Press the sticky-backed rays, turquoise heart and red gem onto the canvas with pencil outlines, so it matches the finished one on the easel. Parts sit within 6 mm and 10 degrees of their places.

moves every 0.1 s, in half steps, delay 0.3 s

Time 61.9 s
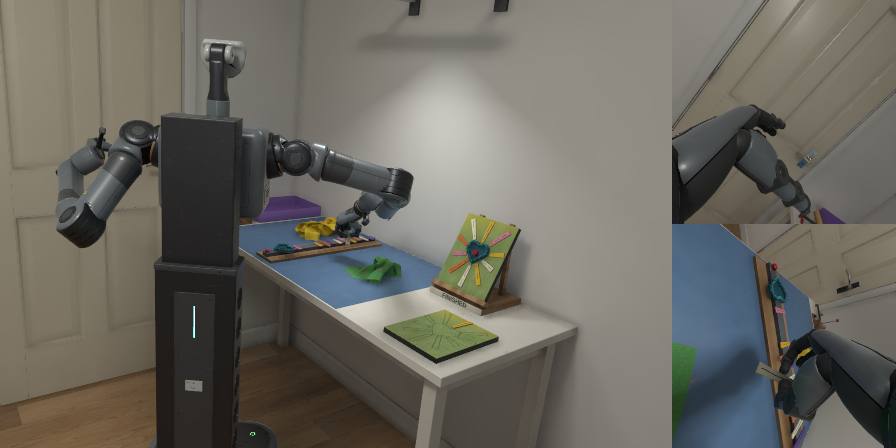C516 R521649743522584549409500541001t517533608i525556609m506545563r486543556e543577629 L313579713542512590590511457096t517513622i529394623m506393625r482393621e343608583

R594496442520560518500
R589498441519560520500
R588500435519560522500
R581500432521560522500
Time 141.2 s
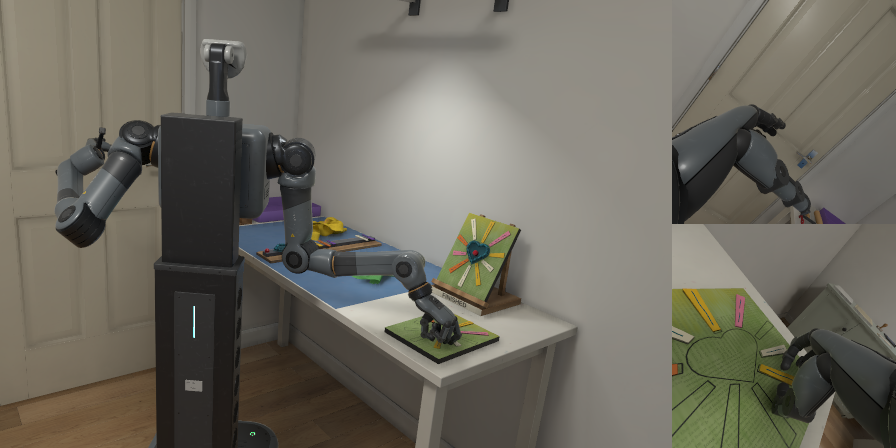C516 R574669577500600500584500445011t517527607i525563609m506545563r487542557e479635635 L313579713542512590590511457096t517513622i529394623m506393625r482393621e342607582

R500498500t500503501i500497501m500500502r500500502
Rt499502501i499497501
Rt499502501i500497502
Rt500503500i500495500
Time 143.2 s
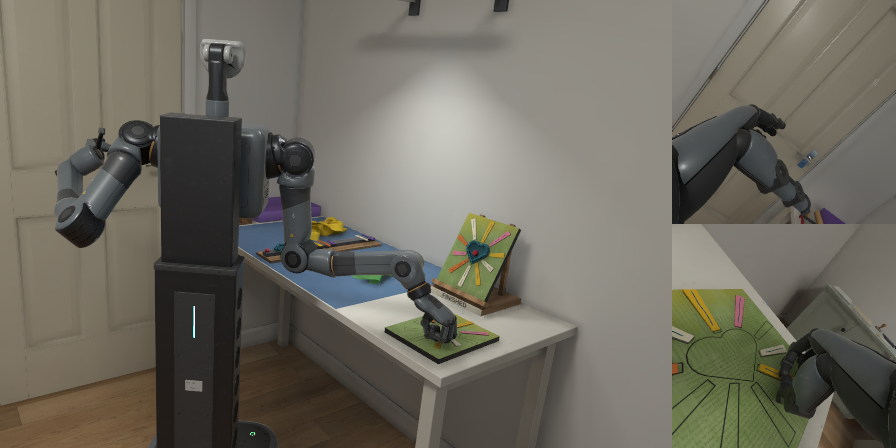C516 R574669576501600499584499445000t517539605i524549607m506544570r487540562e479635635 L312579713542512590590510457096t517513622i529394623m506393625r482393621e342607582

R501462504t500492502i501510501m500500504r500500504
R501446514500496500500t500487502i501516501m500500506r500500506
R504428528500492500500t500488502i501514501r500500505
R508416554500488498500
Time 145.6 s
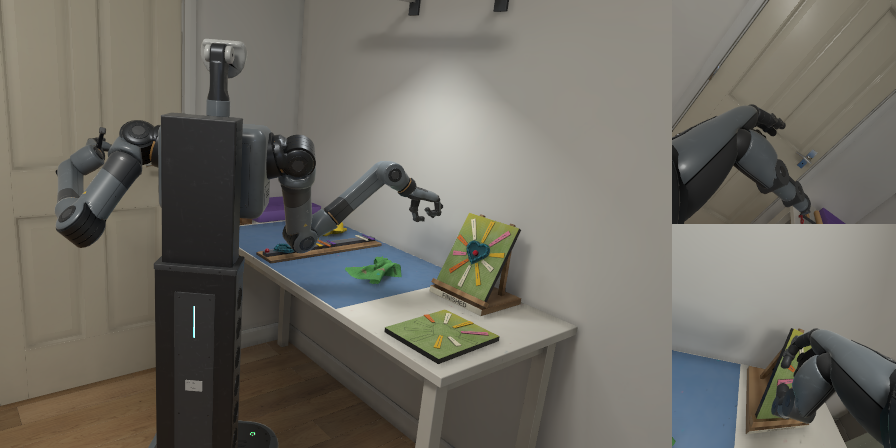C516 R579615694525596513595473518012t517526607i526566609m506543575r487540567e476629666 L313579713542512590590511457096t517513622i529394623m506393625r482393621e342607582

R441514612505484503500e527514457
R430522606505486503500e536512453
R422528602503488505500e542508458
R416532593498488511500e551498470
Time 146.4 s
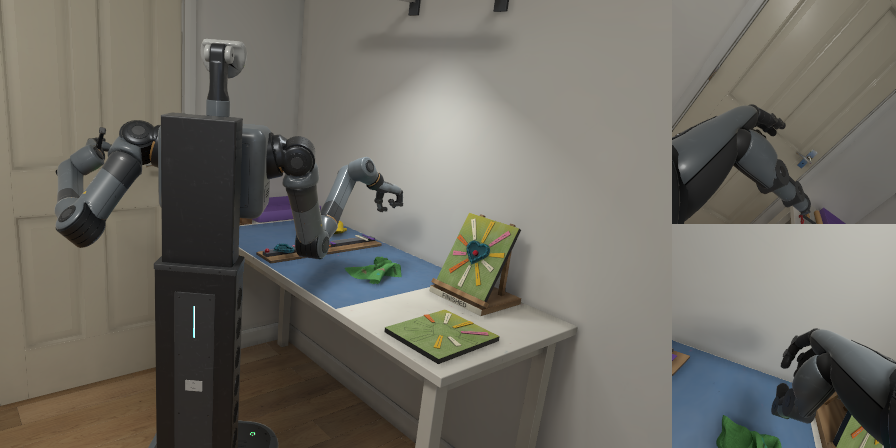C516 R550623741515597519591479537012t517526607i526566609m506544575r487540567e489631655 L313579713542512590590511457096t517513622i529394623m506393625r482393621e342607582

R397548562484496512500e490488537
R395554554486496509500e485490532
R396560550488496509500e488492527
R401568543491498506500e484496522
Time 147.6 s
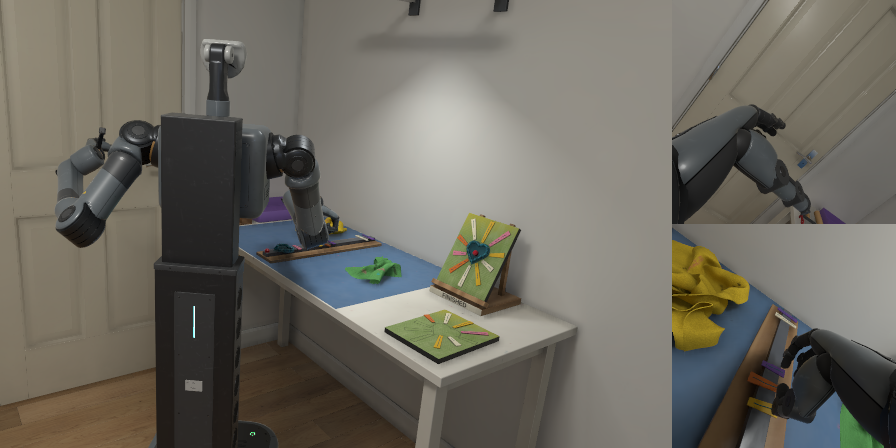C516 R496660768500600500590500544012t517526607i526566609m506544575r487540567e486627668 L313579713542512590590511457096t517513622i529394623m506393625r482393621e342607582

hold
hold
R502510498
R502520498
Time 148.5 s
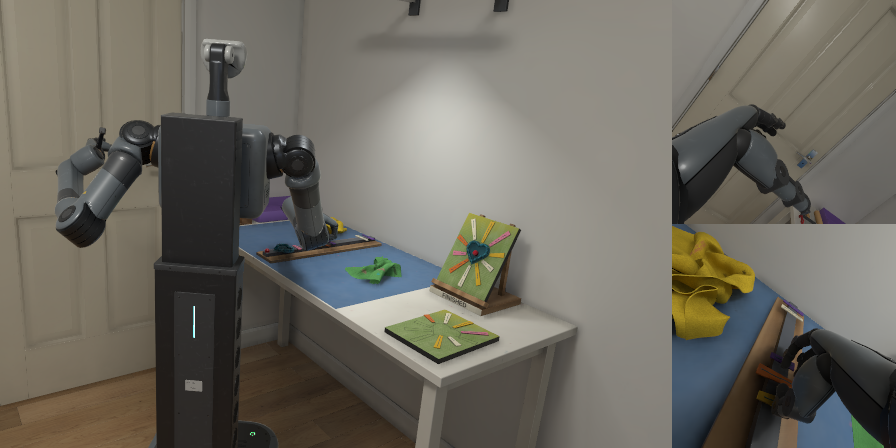C516 R497666767500600500590500544012t517526607i526566609m506544575r487540567e486627667 L313579713542512590590511457096t517513622i529394623m506393625r482393621e342607582

hold
Rt500502501i500497500
Rt500504501i499495500
hold
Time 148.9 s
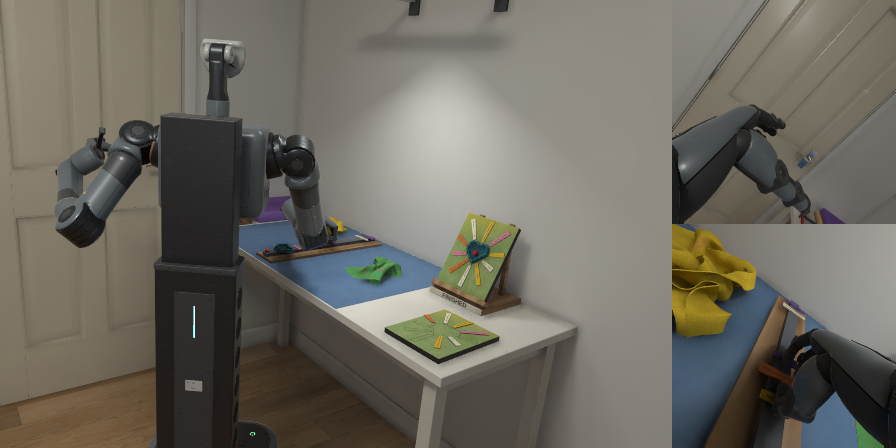C516 R496667767500600500590500544012t517527607i526566609m506544575r487540567e486627667 L313579713542512590590511457096t517513622i529394623m506393625r482393621e342607582

Ri499495500
R502506500t500502500i499495500
Ri499495500
Rt500502500i500497500
Rt500503501i500501500
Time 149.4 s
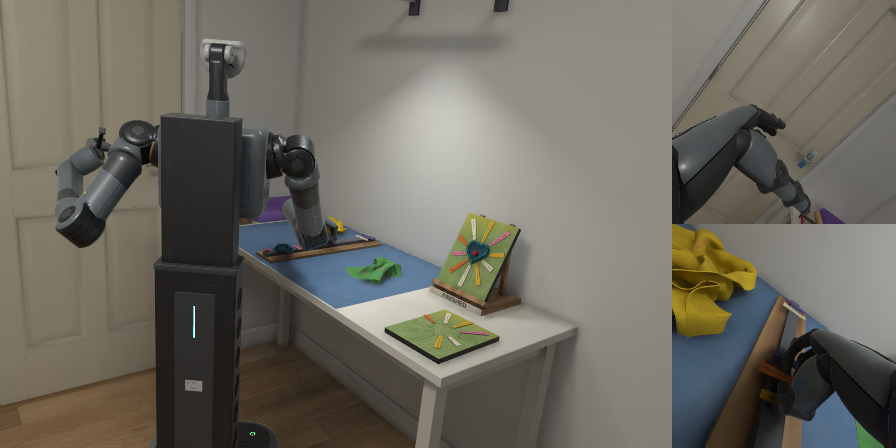C516 R496668767500600500590500544005t517531607i525560609m506544575r487540567e486627667 L313579713542512590590511457096t517513622i529394623m506393625r482393621e342607582

Rt500504500i500501500
Rt500504500
Rt500504500
Rt500499500i500499500
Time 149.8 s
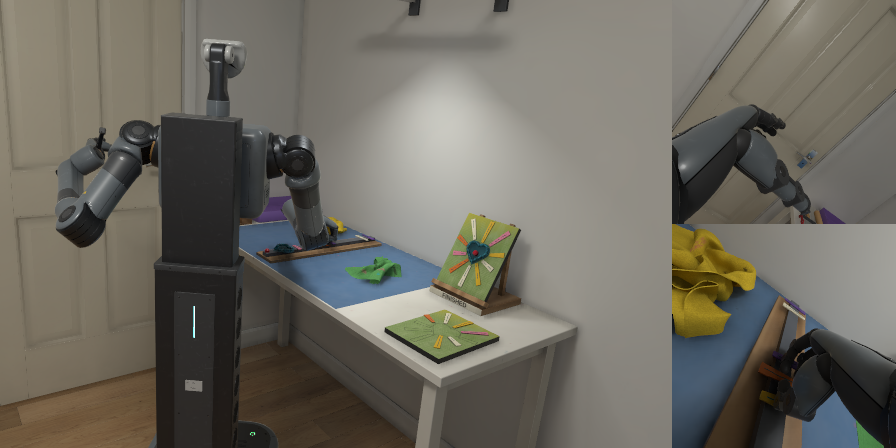C516 R497668768500600500590500544001t517533608i525558609m506544575r487540567e486627667 L313579713542512590590511457096t517513622i529394623m506393625r482393621e342607582

Rt501502499i500497499m500500499r500500499
Ri500496498m500500497r500500497
Rt501503498
Rm500500497r500500497
Rm500500497r500500497
R500504498m500500497
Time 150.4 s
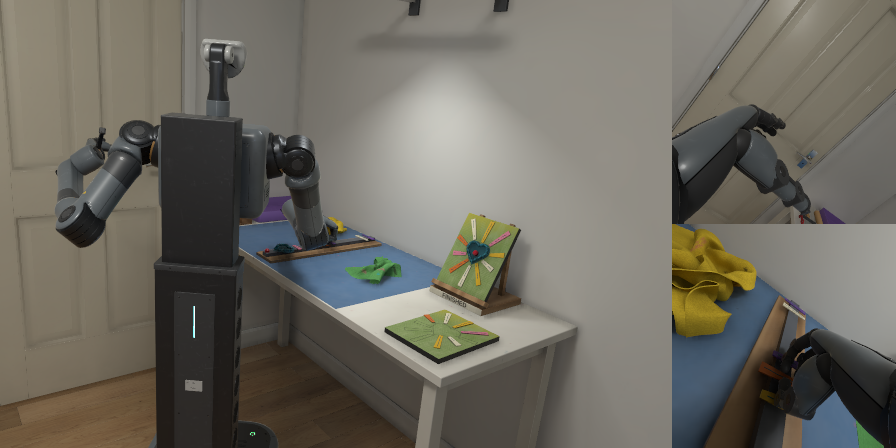C516 R497668768500600500590500544000t517535607i525558609m506544572r487540564e486627667 L313579713542512590590511457096t517513622i529394623m506393625r482393621e342607582

hold
R500502498m500500498r500501499
R500496498
R500484498
R500470500t501504499i500495498m500501498r500501498
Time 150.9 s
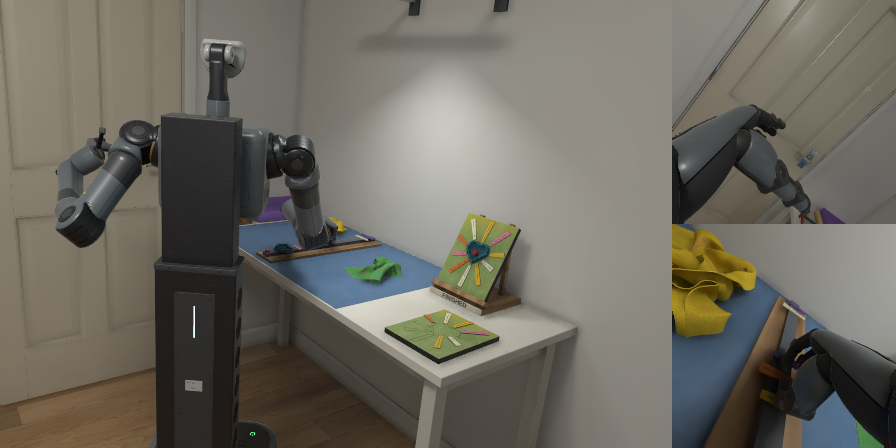C516 R497668768500600500590500544000t517535607i525558609m506544569r487540561e486627667 L313579713542512590590511457096t517513622i529394623m506393625r482393621e342607582

R500458500
R503434495t501506498i500494497m500500497r500501498
R510410490500498500500m500500497r500501498
R522380481502496500500e524492505
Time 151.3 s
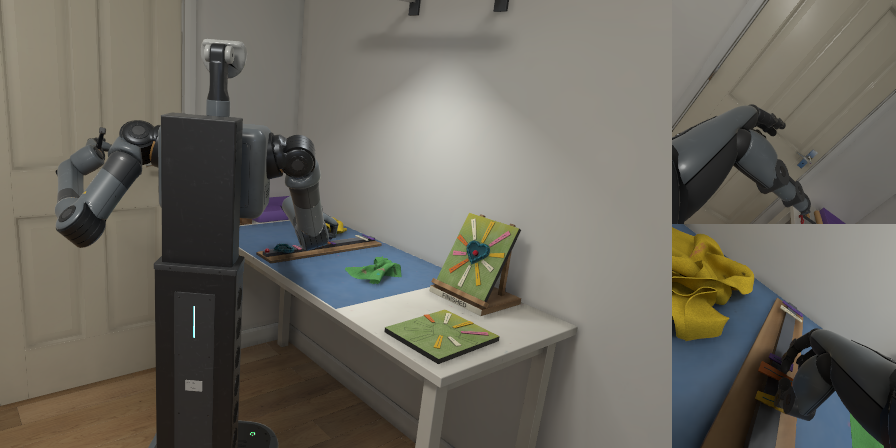C516 R497662767500600500590500544000t517534608i525557609m506544567r487542560e486627668 L313579713542512590590511457096t517513622i529394623m506393625r482393621e342607582

R534360470506494499500e535490502
R544358457511490495500
R556362448519488492500
R568374439526488488500
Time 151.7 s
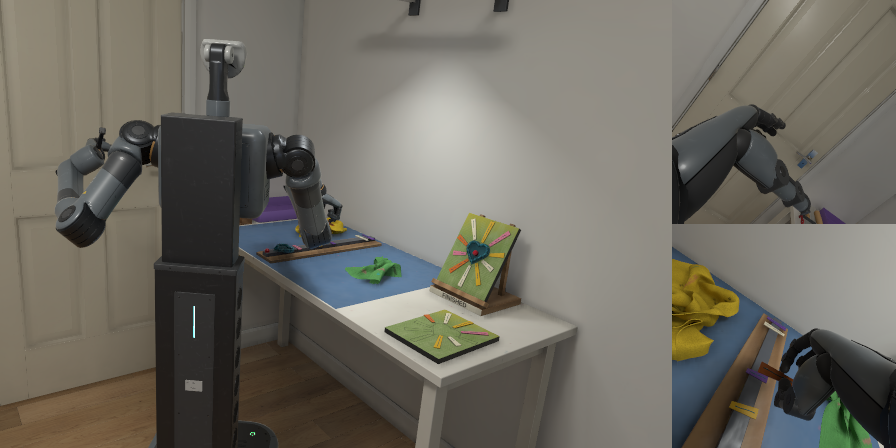C516 R501638763500600503588498547000t517534608i525557609m506544564r486543558e490626668 L313579713542512590590511457096t517513622i529394623m506393625r482393621e342607582

R578384435533486482500
R585396432537486473500
R592404428540486466500e554500394
R598414427536486461500
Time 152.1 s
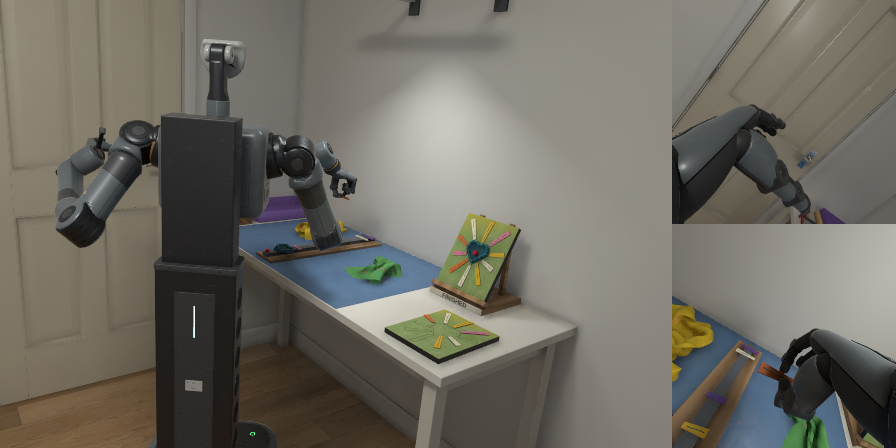C516 R515610752508597522582481553000t517534608i525557609m506544564r486543558e500626660 L313579713542512590590511457096t517513622i529394623m506393625r482393621e342607582

R603424428529488457500
R610434426515490456500
R616440425501494459500e535468402
R622448423490494465500e540458415
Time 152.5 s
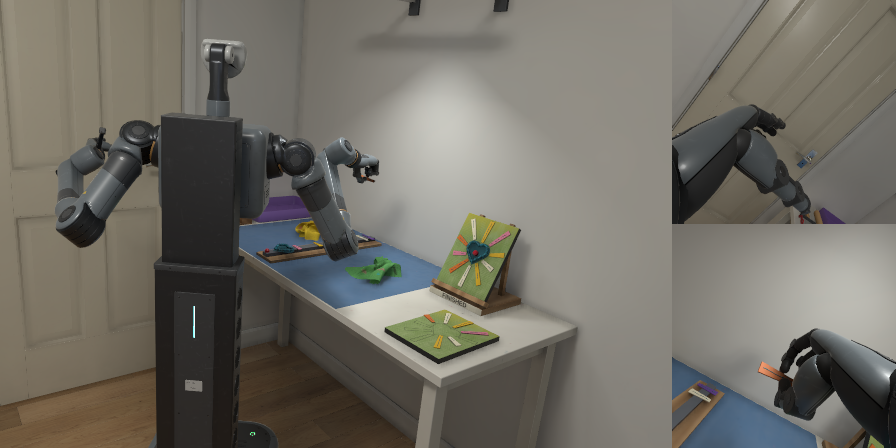C516 R537590737530582548567446551000t517534608i525557609m506544564r486543558e510625636 L313579713542512590590511457096t517513622i529394623m506393625r482393621e342607582

R625456418481494471500e540450421
R624466413476496475500e532446423
R620474405474496475500
R616486398472494478500
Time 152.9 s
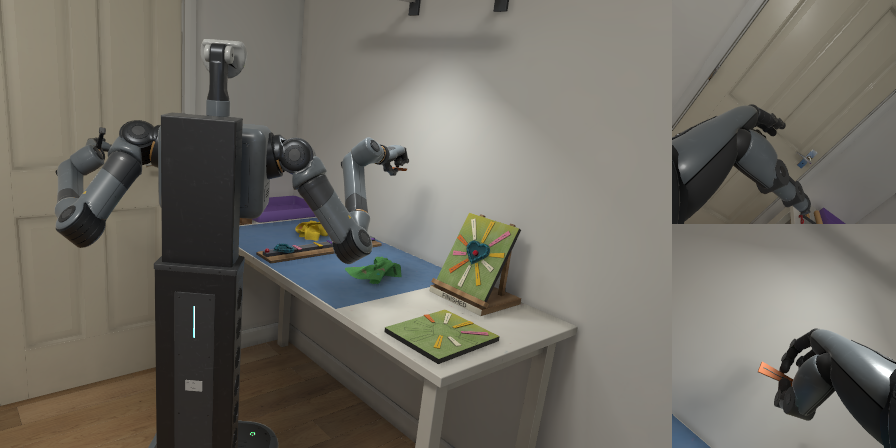C516 R563578720548575545547434559000t517534608i525557609m506544564r486543558e518616617 L313579713542512590590511457096t517513622i529394623m506393625r482393621e342607582

R608496389471494480500
R592512381469494482500
R578526372467494483500
R555540364466496487500e454468424
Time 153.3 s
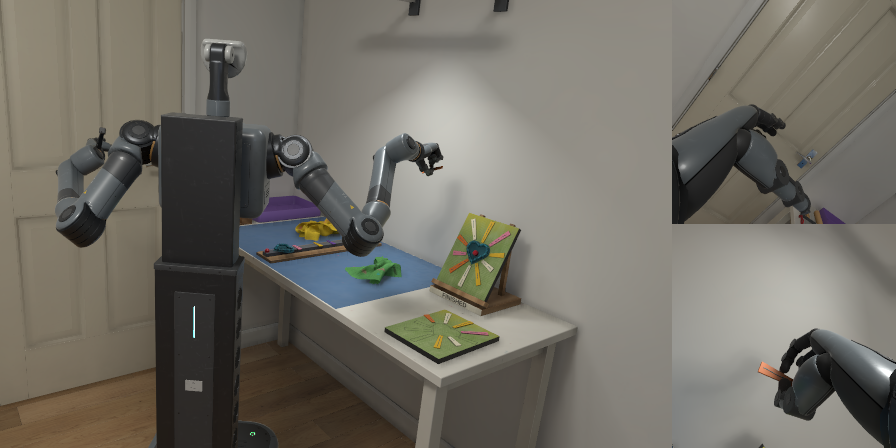C516 R588575698559574532533441574000t517534608i525557609m506544564r486543558e521604599 L313579713542512590590511457096t517513622i529394623m506393625r482393621e342607582

R536550359466496493500e445498447
R512560364467494509500e451516472
R495568370467492528500e463510480
R479574378470492542500e475504487
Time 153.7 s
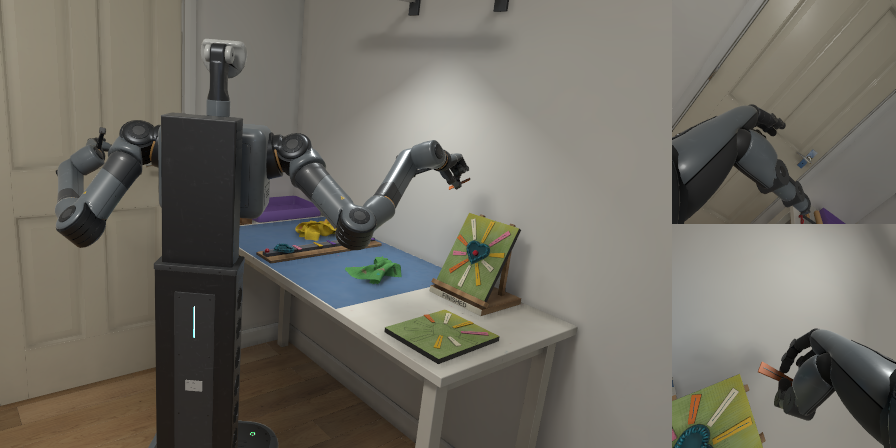C516 R601582669565574517525458587000t517534608i525557609m506544564r486543558e511597583 L313579713542512590590511457096t517513622i529394623m506393625r482393621e342608582

R466578378474492549500e481512498
R456582385481492551500e478510495
R449588391487492550500e471498482
R441594392492492545500e464518494
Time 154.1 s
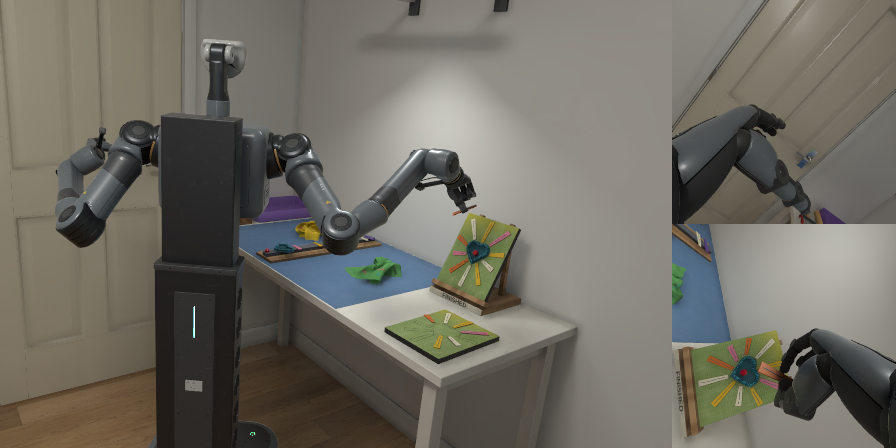C516 R597598640543590503526484595000t517534608i525557609m506544564r486543558e504600580 L313579713542512590590511457096t517513622i529394623m506393625r482393621e342607582

R436598398494492538500t501507497i500495498m500501499r500500499e455530500
R432606407498492529500
R431612413499492523500
R435618420500494516500
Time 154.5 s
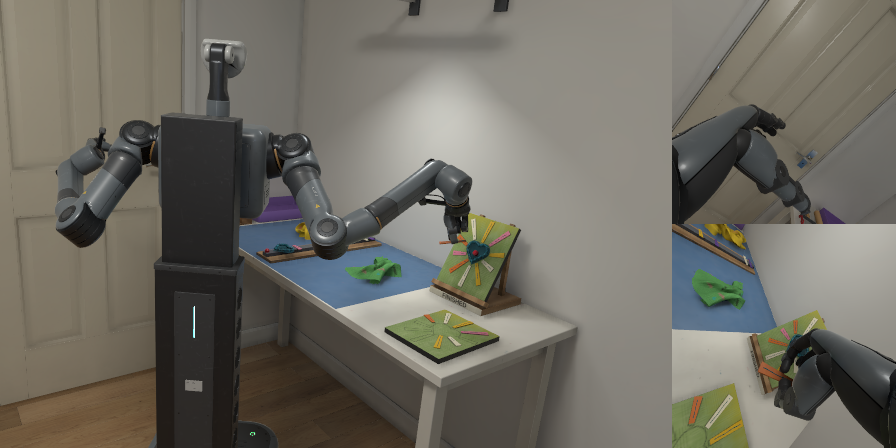C516 R584618617513599499523498597000t517535608i525557609m506545564r486543557e496604578 L313579713542512590590511457096t517513622i529394623m506393625r482393621e342607582

R441624429501496512500
R454618449501496506500
R468604466
R480584482498498500500
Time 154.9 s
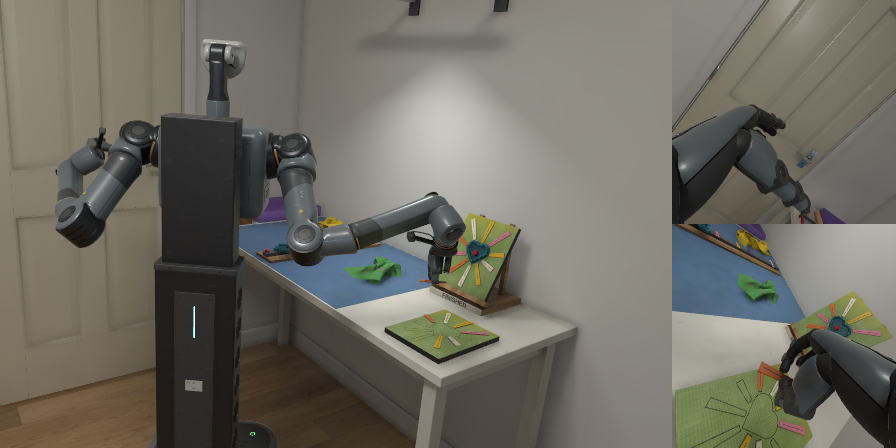C516 R569643599501600500519500598000t517535608i525558609m506545563r486543557e482608577 L313579713542512590590511457096t517513622i529394623m506393625r482393621e342607582

R490564492
R498540498
R500520500
R500506500
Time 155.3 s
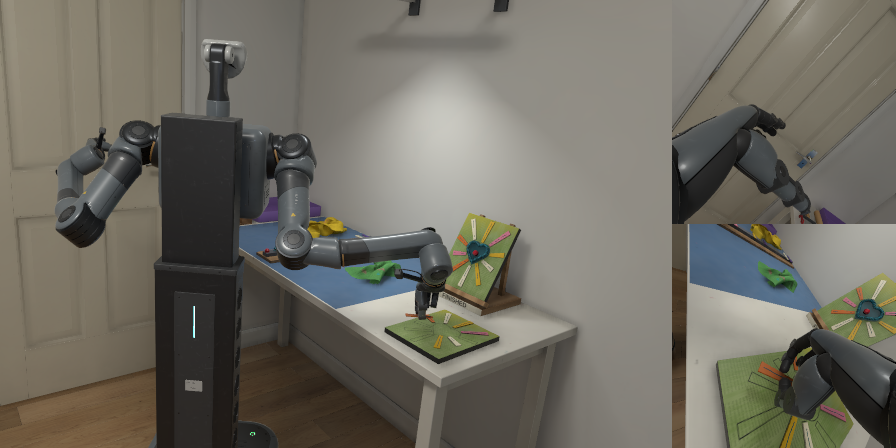C516 R564661594500600500517500598000t517535608i525558609m506545563r486543557e477612580 L313579713542512590590511457096t517513622i529394623m506393625r482393621e342607582

hold
R500500500
hold
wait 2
R503508503500498500500
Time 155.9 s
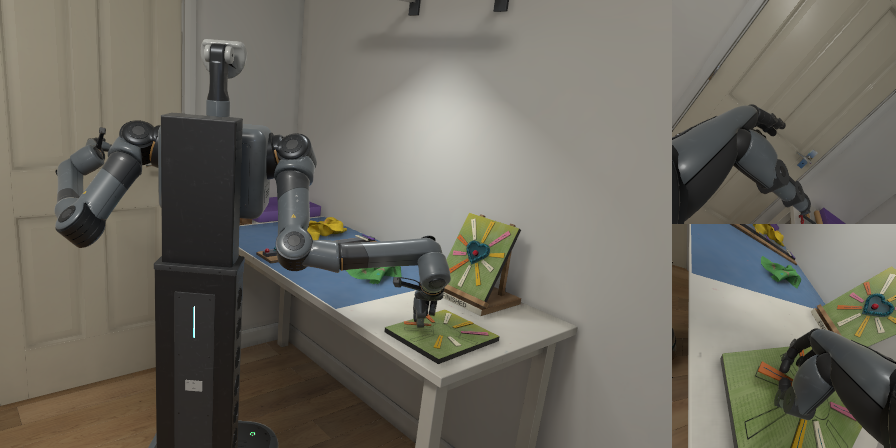C516 R564664594500600500517500598000t517535608i525558609m506545563r486543557e477612581 L313579713542512590590511457096t517513622i529394623m506393625r482393621e342607582

R505518505
R505520503500498500500
R502518502
R500514500
R500510500t501505498i500495498
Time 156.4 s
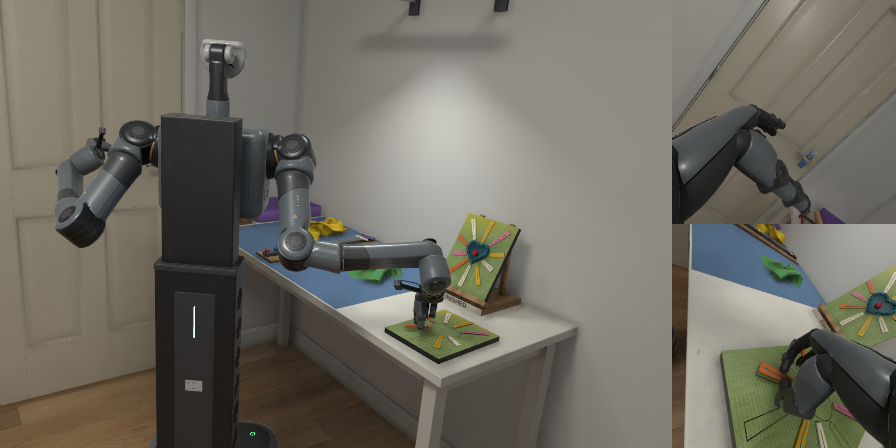C516 R565667595500600500516500599000t517535608i525558609m506545563r486543557e479613581 L313579713542512590590511457096t517513622i529394623m506393625r482393621e342607582

R500508500t500502499i500498499
Rt500499500i500501500
Ri500502500
Rt500498500i500503500
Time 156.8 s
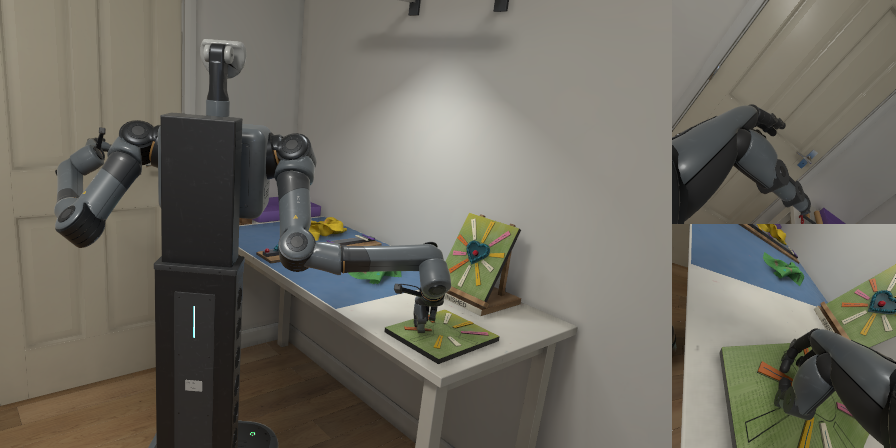C516 R565669595501600500516500599000t517535608i525558609m506545563r486543557e479613582 L312579713542512590590510457096t517513622i529394623m506393625r482393621e342607582

Rt500497501i500503501
Rt500494501i501505501
Rt500493501i501506501
Ri501506502
Rt500495502i501505502
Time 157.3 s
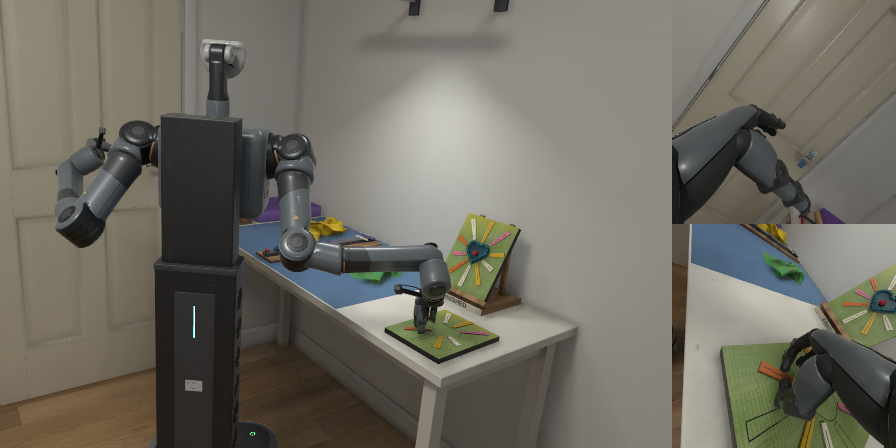C516 R565669595500600500516500599003t517533607i525560608m506545563r486543557e479613582 L313579713542512590590510457096t517513622i529394623m506393625r482393621e342607582

R498502498
R498492500t500499501i500501501m500498512r500498510
R500480500t500502499i500497499m500498510r500498509
R500482500t500506498i499493497m500499505r500499504
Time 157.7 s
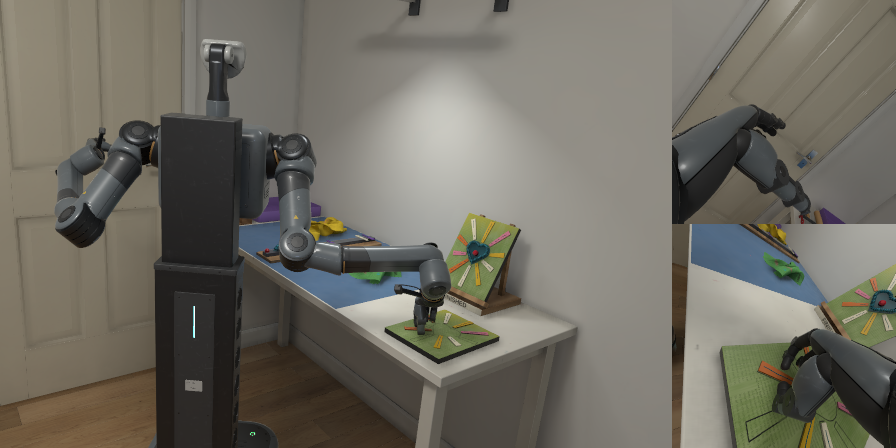C516 R565669595500600500516500599010t518529607i526564609m506545563r486543557e479613582 L313579713542512590590511457096t517513622i529394623m506393625r482393621e342607582

Rt500506497i499493497m500500497r500500497
Rt500499501i500502501m500500503r500500502
Rt500498501i500500502r500499504
Rt500500502i500498502
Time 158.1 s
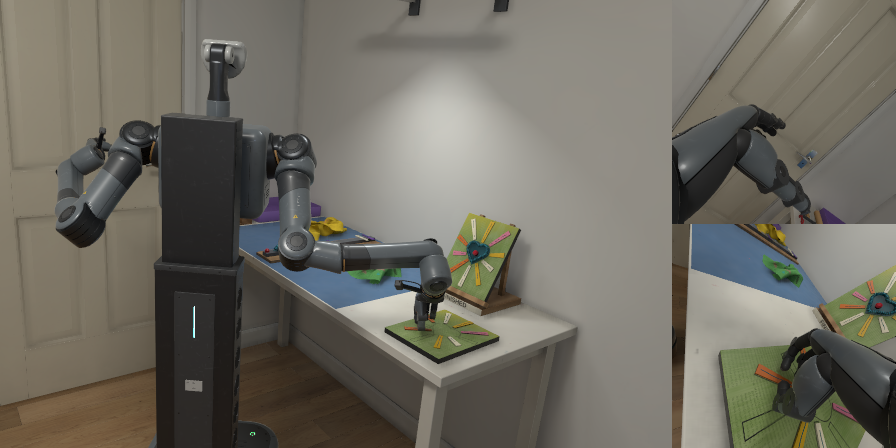C516 R565666595500600500516500599003t518532606i525559607m506543571r487541563e478613581 L313579713542512590590511457096t517513622i529394623m506393625r482393621e342607582

Rt500504501m500501501
Rt500505500i500495500
Rt500505500i500495500
Rt500504500i500495500
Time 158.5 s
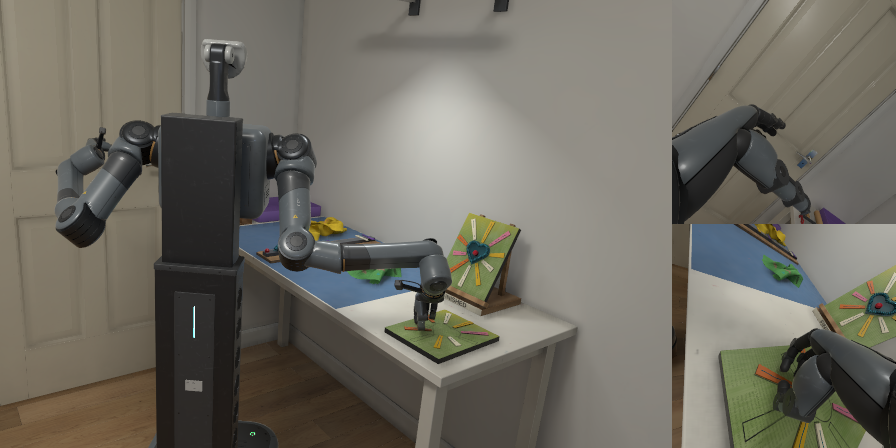C516 R565666595500600500516500599002t518532608i525558609m506543575r487540567e478613581 L313579713542512590590511457096t517513622i529394624m506393625r482393621e342607582

Rt500503500i500495500
Rt500504500
Rt500504500
R500508500t500505500
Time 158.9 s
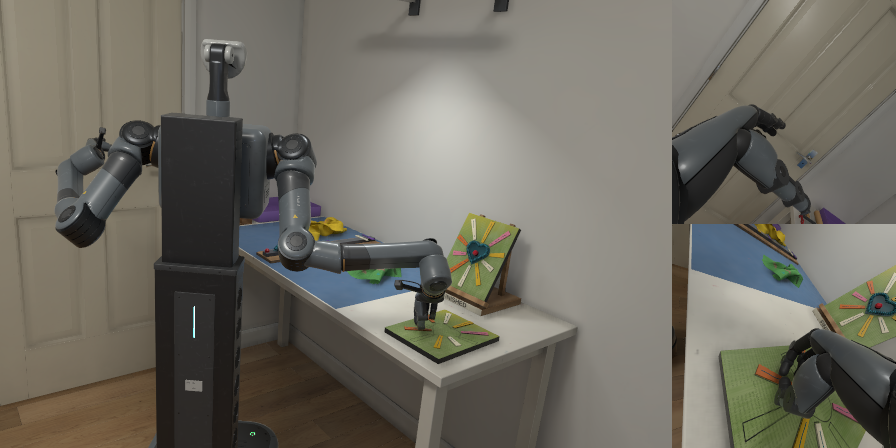C516 R565666595500600500516500599000t518537608i524552609m506544575r487540567e478613581 L313579713542512590590511457096t517513622i529394623m506393625r482393621e342607582

R500516500t500502498i500497498r500500499
R500522502m500500497r500500498
R500524500t501502498r500500497
R498522500t501504499i500496498m500500497r500500497
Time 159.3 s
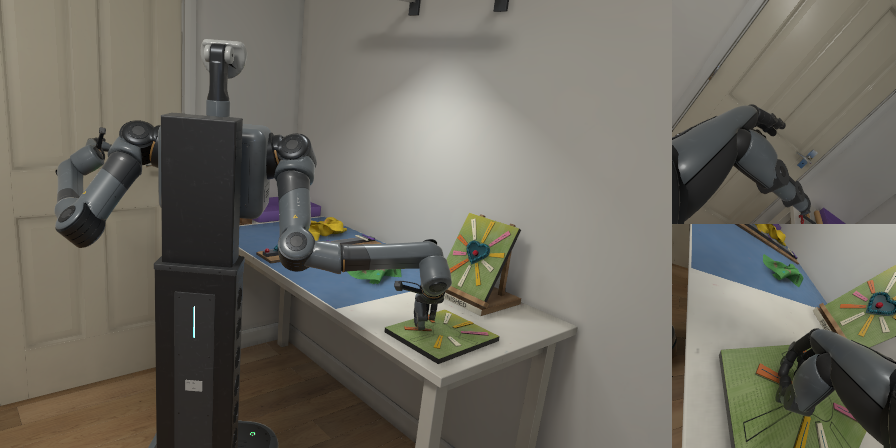C516 R565668595500600500516500599000t517540608i524551610m506544575r487540567e479613581 L313579713542512590590511457096t517513622i529394623m506393625r482393621e342607582

Rt501506499i500494498m500500497r500500497
Rm500500497r500500497
Rt501506499m500500497r500500497
R498518498m500500497r500500497
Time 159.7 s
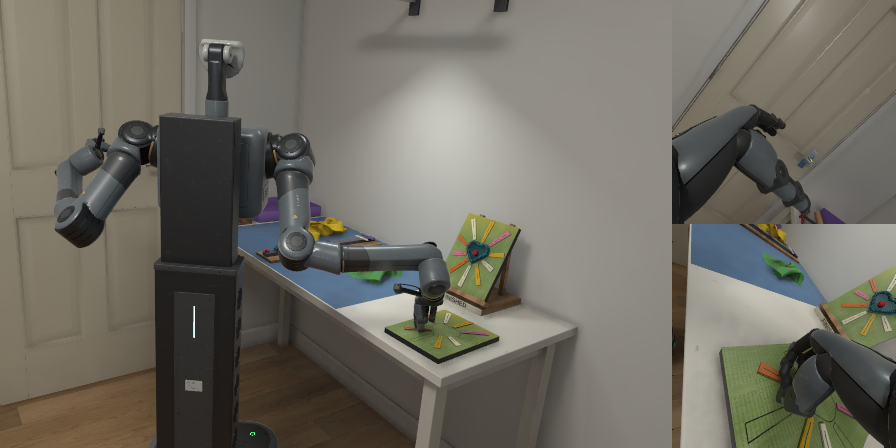C516 R565668595501600500516500599000t517540606i524550607m506544571r487540563e479613582 L312579713542512590590510457096t517513622i529394623m506393625r482393621e342607582

R500504498m500500497r500500497
R500488498i499496498e498502502
R500474498t501501499i500501499m500500501r500500501
R500460502t501493501i501510501m500500505r500500505
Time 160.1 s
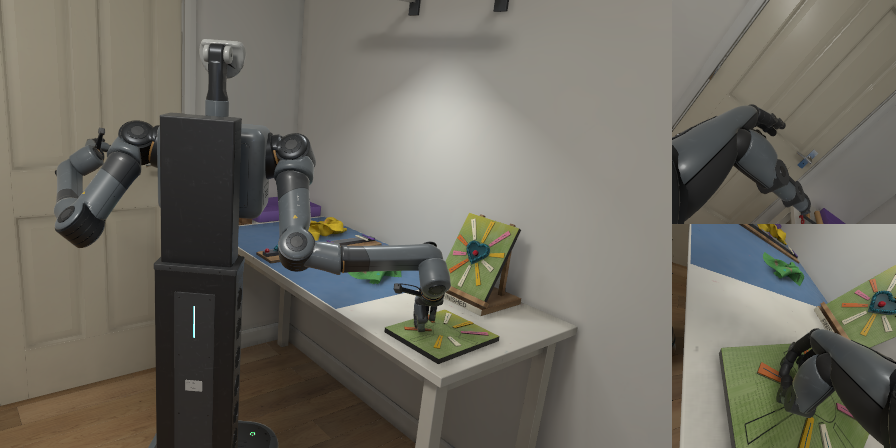C516 R565668595500600500516500599000t517540606i524549608m506544567r487540559e479613582 L312579713542512590590510457096t517513622i529394623m506393625r482393621e342608582

R502438508t501487501i502515501m500500506r500499506
R508418517500502500500t500487502i501514501m500500506r500500506
R515396531500504500500t500492500m500500504
R523380548500504498500
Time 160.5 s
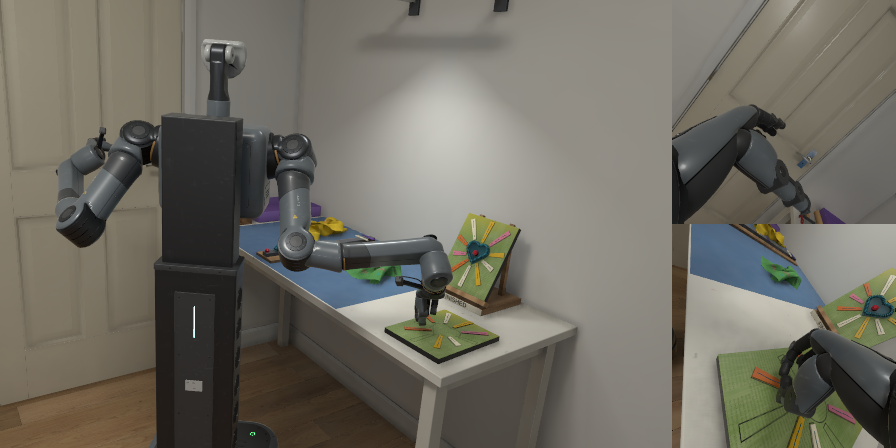C516 R565660596500600500516500599000t517535607i525558609m506544571r487540563e478612581 L313579713542512590590511457096t517513622i529394623m506393625r482393621e342607582

R527378566499506494500
R529382575499508488500t500499500
R530390586500508484500
R529396594501510479500
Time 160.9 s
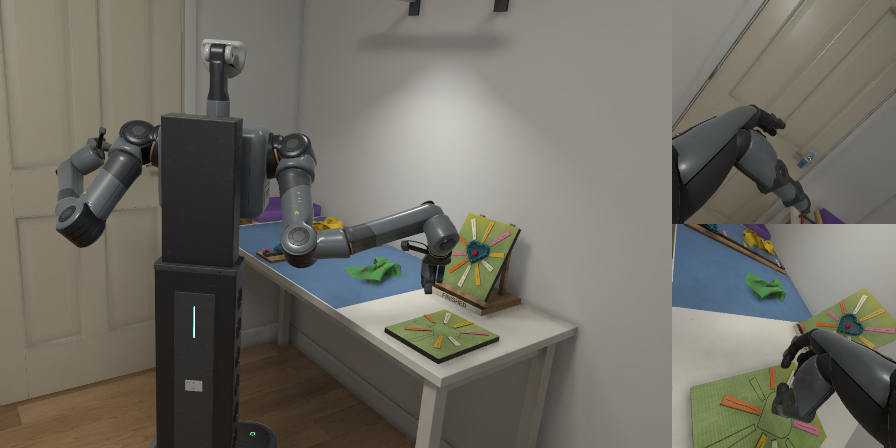C516 R570635606503600498519501598012t517527607i526566609m506544574r487540566e483608577 L313579713542512590590511457096t517513622i529394624m506393625r482393621e342607582

R527404601504510472500
R524410605507510468500e536514525
R521416610511512467500
R516422615515512466500
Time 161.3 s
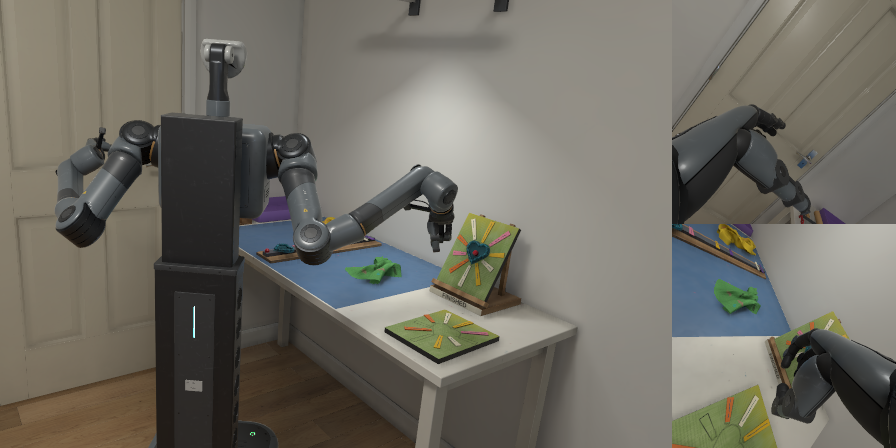C516 R576613625518598498526497596012t517527608i526566609m506544574r487540566e491607578 L313579713542512590590511457096t517513622i529394623m506393625r482393621e342607582

R510430619520512471500
R505434622524512478500
R496440628524512488500
R489448632524512499500
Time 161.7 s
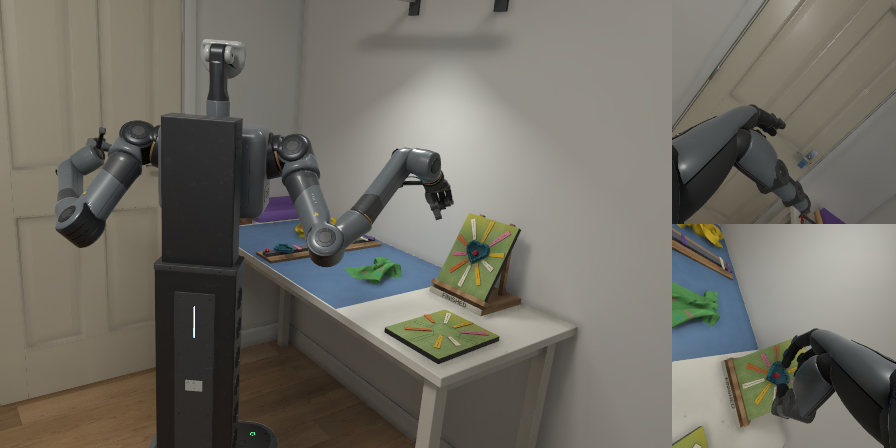C516 R581596650540591505532481593012t517527608i526566609m506544574r487540566e499610586 L313579713542512590590511457096t517513622i529394623m506393625r482393621e342607582

R479456634526514504500
R468466630524514507500
R453476629525514511500
R443488628525516513500
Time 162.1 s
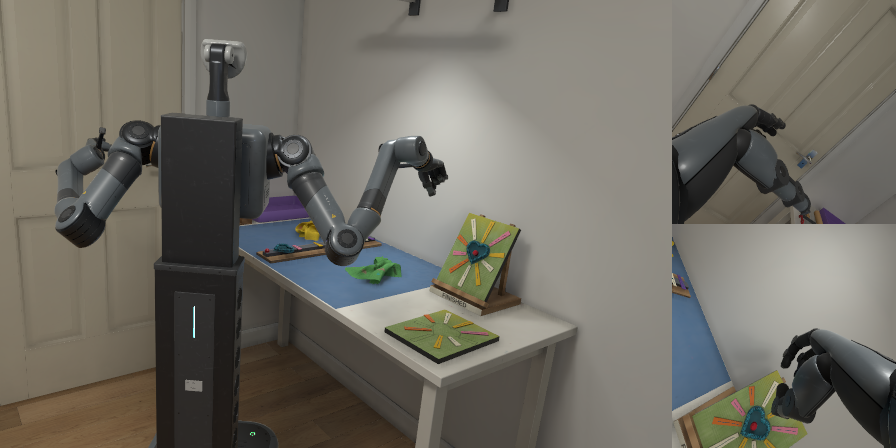C516 R579585679544588517540464584012t517527608i526566609m506544574r487540566e512612598 L313579713542512590590511457096t517513622i529394623m506393625r482393621e342607582

R431500622523516513500
R422512616522516516500
R414522608522516517500
R408532601520516518500
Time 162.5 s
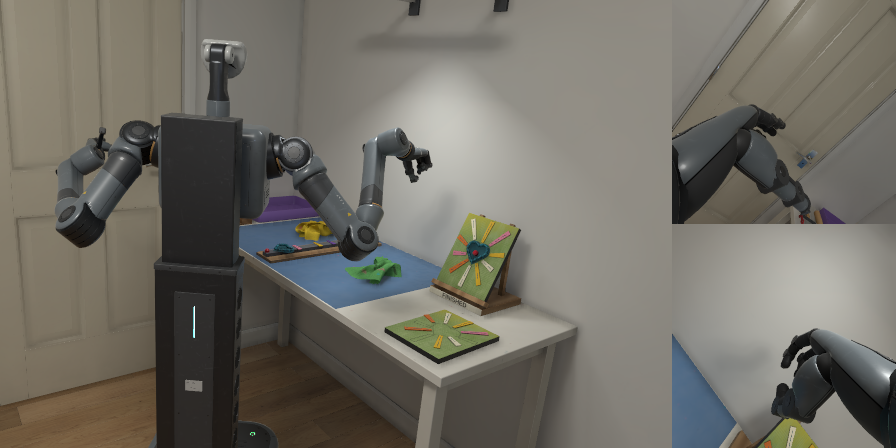C516 R567582706538588528553454571012t517527608i526566609m506544574r487540566e520614615 L313579713542512590590511457096t517513622i529394623m506393625r482393621e342607582

R404542593515514521500
R401552588508514525500
R401558580496514528500
R402564573486514530500
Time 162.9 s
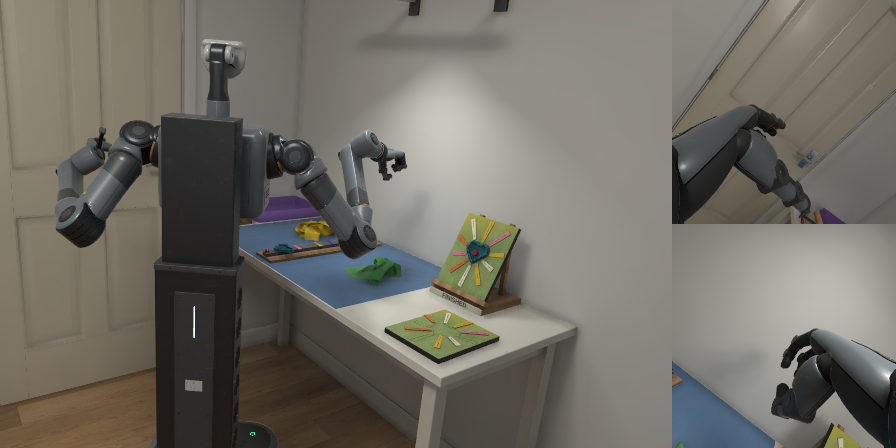C516 R547588729530588536568454557012t517527608i526566609m506544574r487540566e519619632 L313579713542512590590511457096t517513622i529394623m506393625r482393621e342607582

R403572569478516532500
R404578565474516529500
R406586558472516523500
R410594553475514518500
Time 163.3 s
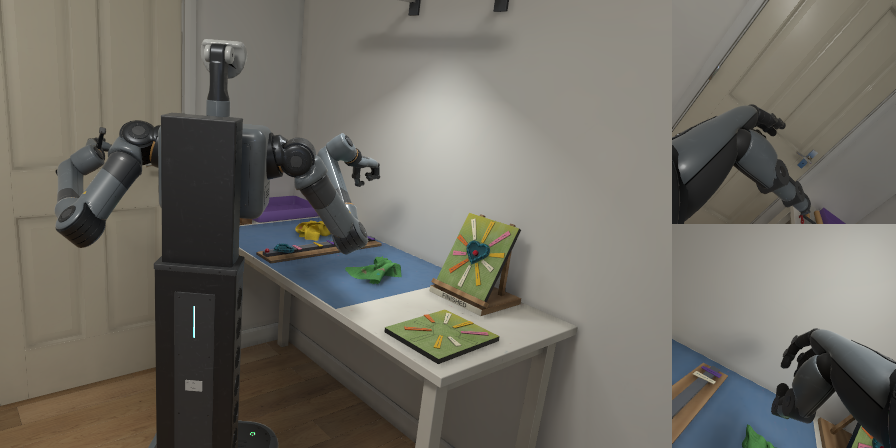C516 R526603745514595526582474551012t517527608i526566609m506544574r487540566e512621653 L313579713542512590590511457096t517513622i529394623m506393625r482393621e342607582

R414600546478512511500e449506544
R419608541483512508500e452506531
R430616534489512505500
R441620528493510504500
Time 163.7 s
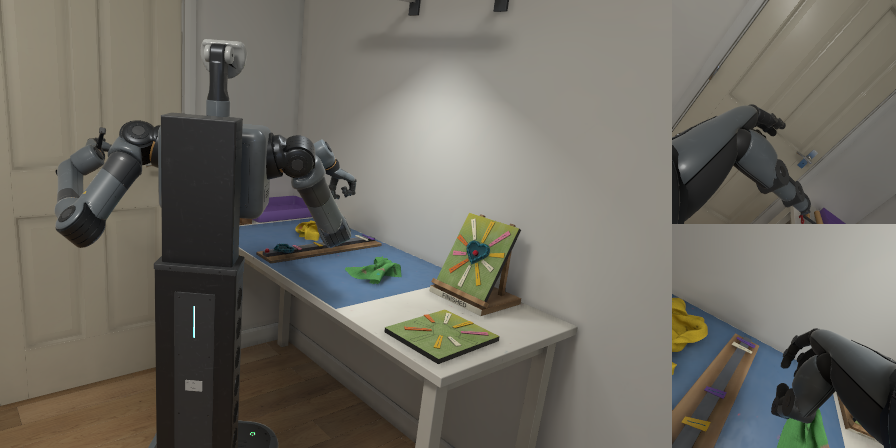C516 R505623756502600507590495544012t517526608i526566609m506544574r487540566e500623667 L313579713542512590590511457096t517513622i529394623m506393625r482393621e342607582

R457612518
R474598512500502500500
R487580505
R494560501
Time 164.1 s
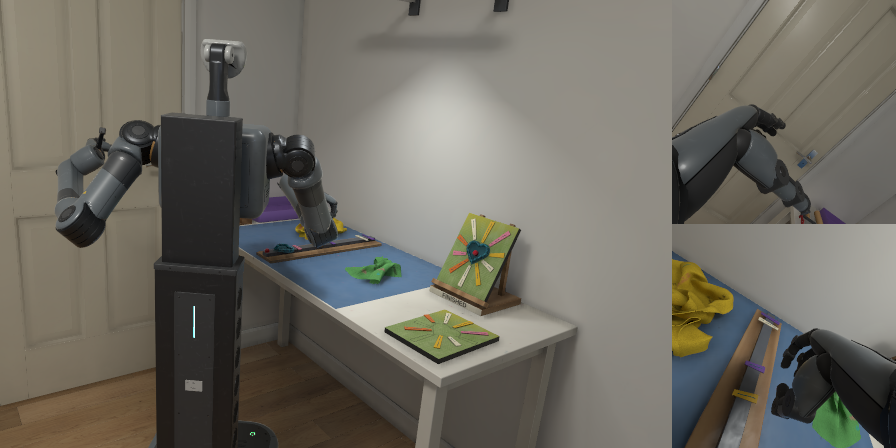C516 R492648762500600500593500538012t517526608i526566609m506544574r487540566e491625669 L313579713542512590590510457096t517513622i529394623m506393625r482393621e342607582

R498536500
R498518500
R500506500
Re506498501
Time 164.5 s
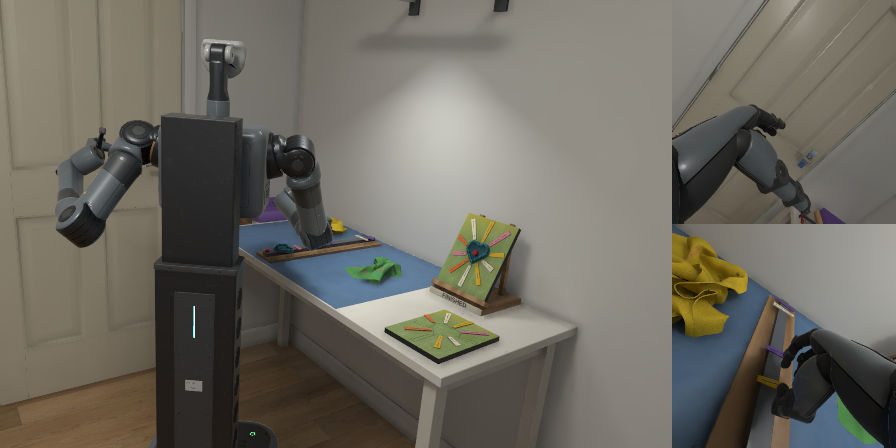C516 R490661763500600500593500537012t517526608i526566609m506544574r487540566e488627667 L313579713542512590590511457096t517513622i529394623m506393625r482393621e342607582

R502498500500502500500
hold
hold
R500512502
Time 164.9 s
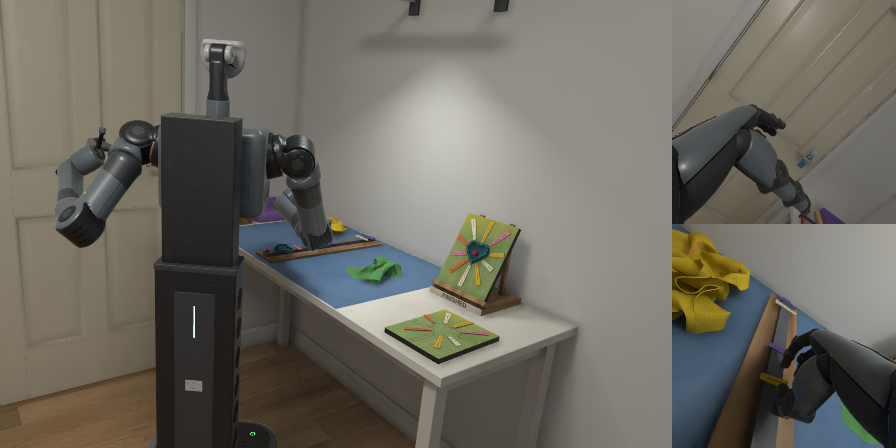C516 R490662763500600500593500537012t517526608i526566609m506544574r487540566e489627667 L313579713542512590590511457096t517513622i529394623m506393625r482393621e342607582

R502524502
R502524500
R500516500
R500514500
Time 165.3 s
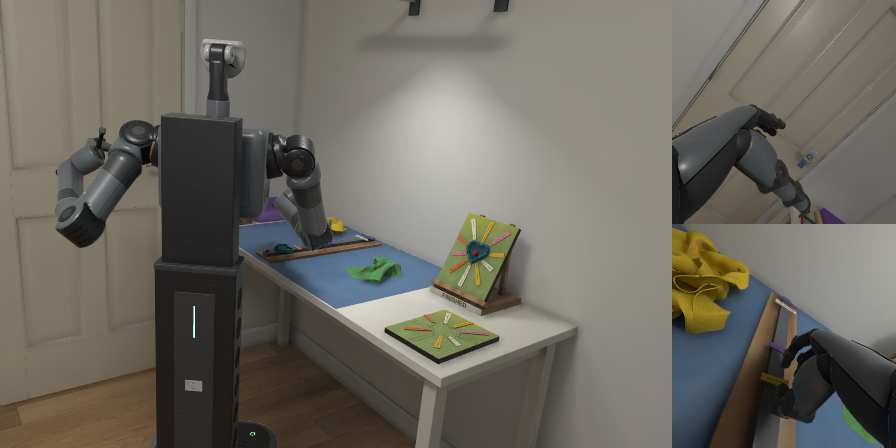C516 R490665763500600500593500536012t517526608i526566609m506544574r487540566e489627667 L313579713542512590590511457096t517513622i529394623m506393625r482393621e342607582

R500512500
R500506500
R500504500
Rt500502500i500497500
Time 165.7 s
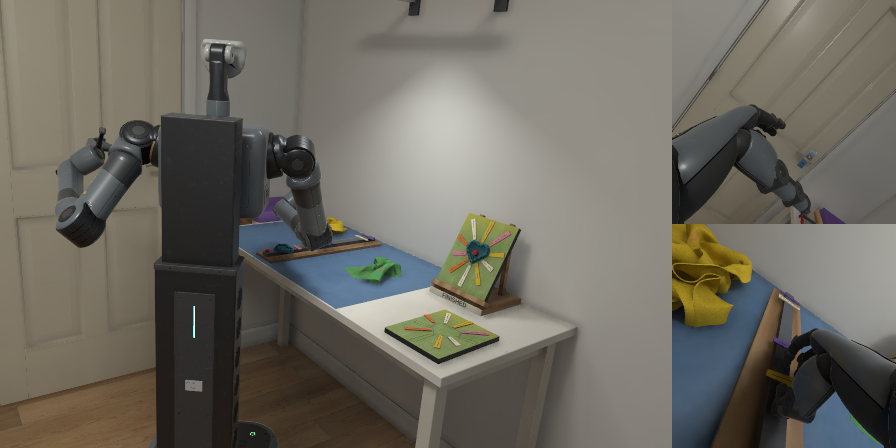C516 R490668763500600500593500536012t517527607i526566609m506544574r487540566e488627666 L313579713542512590590511457096t517513622i529394623m506393625r482393621e342607582

Rt500505500i499495500
hold
R500502500500502500500i499495500
Ri499495500
hold
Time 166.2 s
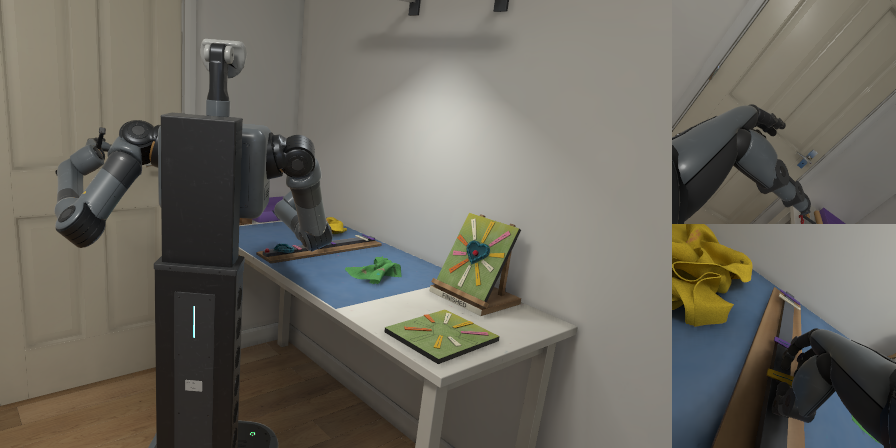C516 R490668763500600500593500536007t517530607i525562609m506544574r487540566e488627666 L313579713542512590590511457096t517513622i529394623m506393625r482393621e342607582

Rt500501500i499495500
Rt500503500i500500501
hold
R500504498t500504501i500501500
